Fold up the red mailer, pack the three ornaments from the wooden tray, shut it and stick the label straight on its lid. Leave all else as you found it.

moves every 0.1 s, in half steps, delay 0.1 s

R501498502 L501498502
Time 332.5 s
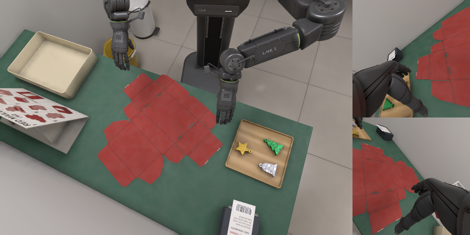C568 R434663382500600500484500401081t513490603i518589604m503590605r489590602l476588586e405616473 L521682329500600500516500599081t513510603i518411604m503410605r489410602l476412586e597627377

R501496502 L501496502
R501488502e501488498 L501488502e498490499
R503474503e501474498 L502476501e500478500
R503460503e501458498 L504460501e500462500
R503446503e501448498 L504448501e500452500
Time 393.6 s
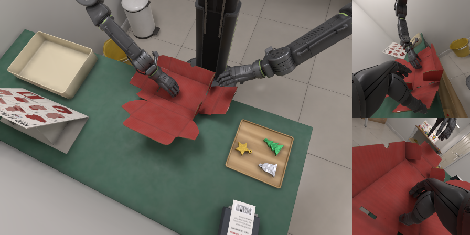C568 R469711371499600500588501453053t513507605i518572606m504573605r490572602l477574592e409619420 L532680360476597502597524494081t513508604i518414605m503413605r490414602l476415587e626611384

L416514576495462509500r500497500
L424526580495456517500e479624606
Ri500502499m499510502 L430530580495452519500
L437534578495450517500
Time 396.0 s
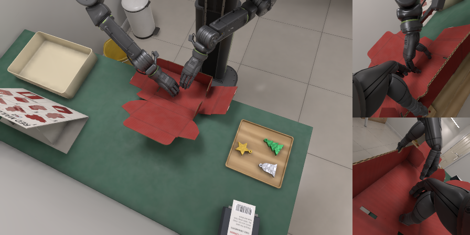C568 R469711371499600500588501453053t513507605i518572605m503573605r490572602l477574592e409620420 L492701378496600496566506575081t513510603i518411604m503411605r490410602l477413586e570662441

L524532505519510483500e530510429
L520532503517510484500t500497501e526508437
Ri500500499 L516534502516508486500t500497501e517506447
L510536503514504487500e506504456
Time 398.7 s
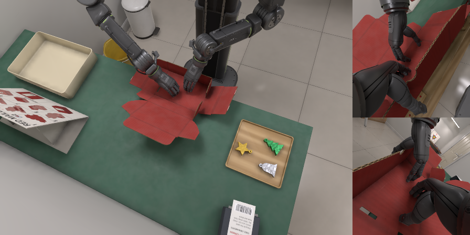C568 R469711371499600500588501453053t513507605i517572605m503573605r490572602l477574592e409620420 L496709379510599510569486571081t513507603i518411604m503411605r490410602l477413586e575664424

R500414500t501521498i500489500m500494499e473442501
R501386498t503537490i500481497m500488497e464428509 Lm500496501
R497380503500506500500t504539485i500478495m500485497e461432520
R493392510498512499500t499486502i500507501m500500501 Lt500499501
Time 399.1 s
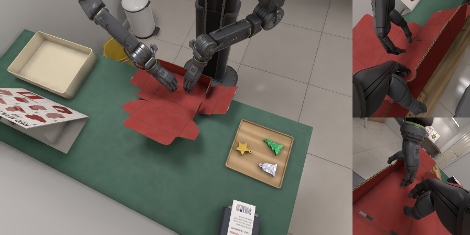C568 R469699371497600501588503452015t514533600i517556604m503565604r490568602l477570592e405613420 L496710379510599510569486571081t513506603i518411604m504411605r490410602l477413586e575664424

R482422520497524497500
R473454530495536495500 L502516501m499495501
R467478536494546492500t499487501 Lt500500499
R463488542492550492500i500502500 Lt500500499
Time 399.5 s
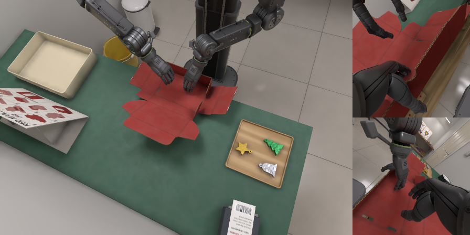C568 R466687375499600499581501441040t513514605i517566605m503567605r490568602l477570592e399607428 L496709379510599510569486571081t513506604i518411604m504411605r490410602l477413586e575664424

R462492541491552493500
R460494541491552493500 Lt500500501
R460494539491552493500 Lm500494501
R460494539491552493500
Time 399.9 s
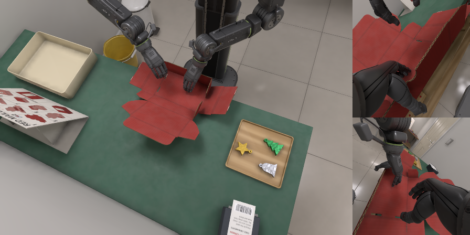C568 R461685381502600495561495421043t513511604i517568605m503567605r490568602l477570592e394613445 L496709379510599510569486571081t513507603i518411604m503411605r490410602l477413586e575664424

R462494539491552493500 Lt500499500
R462496541491552495500 Lm500493500
R468500541489552495500 Lt500500499
R478504542489550495500
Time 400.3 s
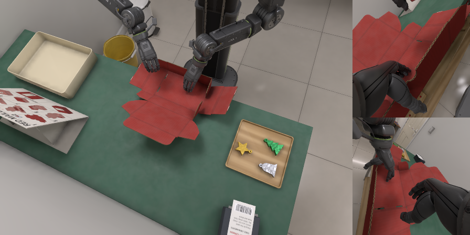C568 R455684388503599489536489407044t513511604i517568605m503567605r490568602l477570592e394616460 L496709379510599510569486571081t513506604i518411604m503411606r490410602l477413586e575664424

R492512543488550497500
R504518545486550498500 Lt500500501
R512522547485550500500e527544537
R514522546485552500500 Lm499493500
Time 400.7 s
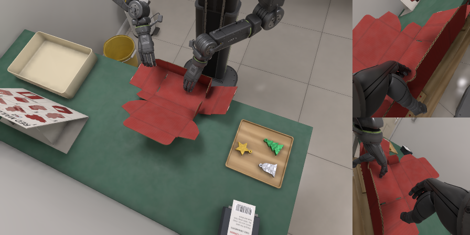C568 R453686395501598482510482402044t513511604i517568605m503567605r490568602l477570592e396620471 L496709379510599510569486571081t513507603i518411604m503411605r490410602l477413586e575664424

R516522546485552500500 Lt500499500
R517526544484550500500 Lm499493500
R510544530483544501500
R505558512482534503500 Lm500492500
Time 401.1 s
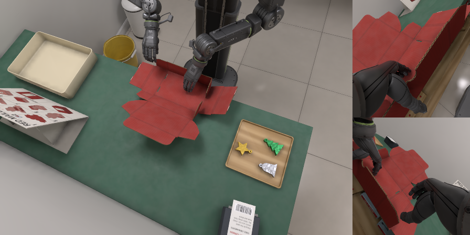C568 R455689402495597474483474405044t513511604i517568605m503567605r490568602l477570592e401628476 L496709379510599510569486571081t513506604i518411604m503411605r490410602l477413586e575664424

R495556488482524505500
R488542470484514506500
R481524455481508507500e516524482
R483510448479504507500 Lm500492499
